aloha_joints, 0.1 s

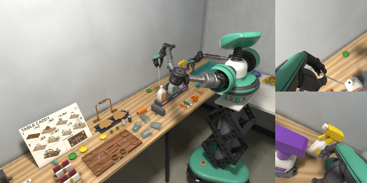R joints 56 49 -54 114 35 -92 69, 516 -201 202, 0 0 -100, 94 -33 0, 55, tips 14 11 124, 23 82 126, 6 82 125, -10 40 66, -21 39 60. L joints 115 58 -92 100 79 -77 44, 546 242 400, 0 0 -100, -100 -1 0, 6, tips 15 -36 124, 24 -56 125, 6 -58 125, -10 -43 56, -22 -41 51. Torso joints 317. Base. Camera -483 1370 1100, 65 -55 -52, -68 -73 -7
[2.015, 1.015, -1.604, 1.747, 1.384, -1.351, 0.767, 0.07, 0.015, -0.036, 0.124, 0.024, -0.056, 0.125, 0.006, -0.058, 0.125, -0.010, -0.043, 0.056, -0.022, -0.041, 0.051, 0.974, 0.851, -0.940, 1.983, 0.606, -1.610, 1.200, 0.58, 0.014, 0.011, 0.124, 0.023, 0.082, 0.126, 0.006, 0.082, 0.125, -0.010, 0.040, 0.066, -0.021, 0.039, 0.060, 0.317, 0.000, 0.000, 0.000]

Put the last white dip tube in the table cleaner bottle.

[1.991, 0.984, -1.603, 1.727, 1.372, -1.315, 0.766, 0.00, 0.016, -0.049, 0.120, 0.022, -0.050, 0.123, 0.006, -0.052, 0.122, -0.010, -0.043, 0.056, -0.021, -0.041, 0.051, 0.974, 0.851, -0.939, 1.987, 0.606, -1.612, 1.201, 0.58, 0.015, 0.011, 0.124, 0.023, 0.082, 0.126, 0.006, 0.082, 0.125, -0.010, 0.040, 0.066, -0.021, 0.039, 0.060, 0.317, 0.000, 0.000, 0.000]
